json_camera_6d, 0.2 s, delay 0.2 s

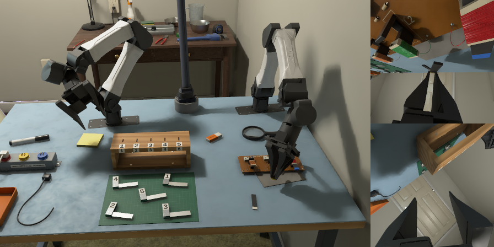R -299 -11 1169, 46 69 -56, 83 -56 0, 75. L 266 153 1063, -44 89 -11, 77 31 -56, 12. Camera 729, -1 -86 -52
{"right": {"position": [-0.299, -0.011, 1.169], "rotation": [0.307, 0.464, 0.831, 0.831, -0.556, 0.004], "gripper": 0.075}, "left": {"position": [0.266, 0.153, 1.063], "rotation": [0.470, 0.330, 0.819, 0.766, 0.309, -0.564], "gripper": 0.012}}

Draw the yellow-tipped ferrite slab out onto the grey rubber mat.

{"right": {"position": [-0.299, -0.011, 1.169], "rotation": [0.307, 0.464, 0.831, 0.831, -0.556, 0.004], "gripper": 0.075}, "left": {"position": [0.262, 0.155, 1.073], "rotation": [0.611, 0.401, 0.682, 0.549, 0.406, -0.730], "gripper": 0.009}}
